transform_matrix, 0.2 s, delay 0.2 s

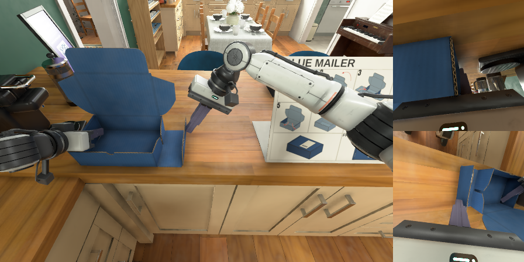R 537 21 56, 1 47 -88, 3 88 47, 0. L 552 347 22, 81 -1 -59, 2 100 1, 9. Base. Head 0 45. Camera 150 -1 427, 71 0 -71, 0 -100 0
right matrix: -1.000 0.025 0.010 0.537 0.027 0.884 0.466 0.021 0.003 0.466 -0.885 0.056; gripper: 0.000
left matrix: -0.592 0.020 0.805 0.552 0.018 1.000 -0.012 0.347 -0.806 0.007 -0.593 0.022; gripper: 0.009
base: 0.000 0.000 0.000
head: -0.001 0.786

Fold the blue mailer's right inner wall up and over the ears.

right matrix: -0.999 0.018 0.027 0.538 0.028 0.873 0.487 0.023 -0.015 0.487 -0.873 0.027
left matrix: -0.557 0.015 0.830 0.553 0.006 1.000 -0.014 0.347 -0.830 -0.003 -0.557 0.013; gripper: 0.000
